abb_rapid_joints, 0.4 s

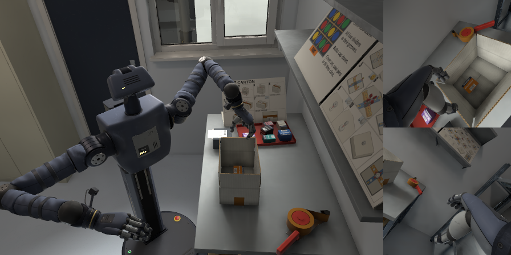R joints -11 88 18 123 113 -33 -22, 479 -262 286, 35 35 -87, 62 61 50, 88, tips 15 -5 124, 21 99 125, 4 99 125, -13 99 122, -28 99 105. L joints 52 123 -41 137 98 -69 55, 306 413 265, -17 -17 -97, -86 -45 23, 67, tips 15 -5 124, 24 -88 125, 7 -87 125, -10 -40 66, -21 -39 60. Torso joints 734. Base. Camera 1068 -416 1095, -67 47 -57, 62 78 -8
T_ROB_R: MoveAbsJ [-10.9,87.7,18.0,123.3,112.7,-32.5,-22.0], vmax, fine, tool0;
T_ROB_R: g_MoveTo 88.5;
T_ROB_R: Set_thumb [15.1,-4.7,124.4];
T_ROB_R: Set_index [20.8,98.6,125.2];
T_ROB_R: Set_middle [3.7,98.9,125.1];
T_ROB_R: Set_ring [-12.7,98.7,121.8];
T_ROB_R: Set_little [-27.8,98.9,105.2];
T_ROB_L: MoveAbsJ [52.0,122.8,-41.1,136.5,98.0,-68.5,54.6], vmax, fine, tool0;
T_ROB_L: g_MoveTo 67.3;
T_ROB_L: Set_thumb [15.0,-5.2,124.3];
T_ROB_L: Set_index [23.9,-87.5,125.4];
T_ROB_L: Set_middle [6.6,-87.5,125.2];
T_ROB_L: Set_ring [-9.7,-40.1,65.9];
T_ROB_L: Set_little [-21.1,-38.8,60.0];
Set_torso [734.2];
Set_base [0.0,0.0,0.0];

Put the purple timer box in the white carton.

T_ROB_R: MoveAbsJ [-10.9,87.6,18.1,123.3,112.6,-32.6,-21.9], vmax, fine, tool0;
T_ROB_R: Set_thumb [15.8,-4.3,123.9];
T_ROB_R: Set_index [20.8,99.0,125.0];
T_ROB_R: Set_middle [4.1,98.9,125.1];
T_ROB_R: Set_ring [-12.5,98.3,121.8];
T_ROB_R: Set_little [-27.7,99.1,105.3];
T_ROB_L: MoveAbsJ [72.7,130.2,-67.8,120.4,115.2,-67.8,-3.7], vmax, fine, tool0;
T_ROB_L: g_MoveTo 67.6;
T_ROB_L: Set_thumb [15.1,-4.8,124.3];
T_ROB_L: Set_index [23.8,-88.0,125.4];
T_ROB_L: Set_middle [6.6,-87.6,125.2];
T_ROB_L: Set_little [-20.8,-38.7,60.0];
Set_base [-0.1,0.0,0.0];
